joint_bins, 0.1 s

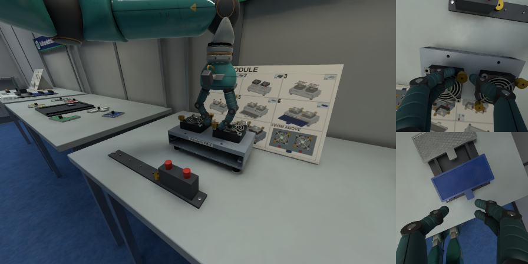R joints 64 101 -45 137 -92 80 -11, 367 -337 194, 25 -9 -96, -36 -93 -1, 47, tips 0 -33 145, 12 31 146, -12 31 146. L joints 81 55 -60 94 -96 93 149, 506 191 120, 1 0 -100, -7 100 0, 26, tips 0 22 145, 12 -21 146, -12 -21 147. Torso joints 467. Base. Head 32 25. Camera 186 49 249, 77 48 -42, 53 -85 0

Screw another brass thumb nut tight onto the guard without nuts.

128 128 128 128 128 128 128 97 128 128 128 128 128 128 128 128 128 128 127 129 127 128 129 150 53 128 128 128 128 128 128 128 128 128 128 128 128 128 128 128
